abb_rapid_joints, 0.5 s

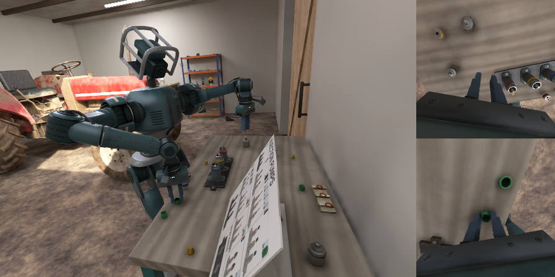R joints 106 46 -124 115 -89 65 -80, 407 -203 24, 1 0 -100, -57 -82 -1, 23. L joints 105 63 -93 116 -79 96 -123, 398 269 167, 0 -1 -100, 7 -100 1, 21. Torso joints 377. Base. Camera 961 -543 495, -67 65 -35, 71 69 -9
T_ROB_R: MoveAbsJ [106.4,46.4,-123.7,114.7,-88.9,65.5,-80.1], vmax, fine, tool0;
T_ROB_R: g_MoveTo 23.4;
T_ROB_L: MoveAbsJ [104.7,63.3,-93.2,115.9,-79.4,95.6,-123.0], vmax, fine, tool0;
T_ROB_L: g_MoveTo 20.8;
Set_torso [376.8];
Set_base [0.0,0.0,0.0];

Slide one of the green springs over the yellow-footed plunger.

T_ROB_R: MoveAbsJ [108.1,46.9,-122.5,115.3,-87.0,67.4,-80.6], vmax, fine, tool0;
T_ROB_R: g_MoveTo 17.7;
Set_base [0.1,0.0,0.0];
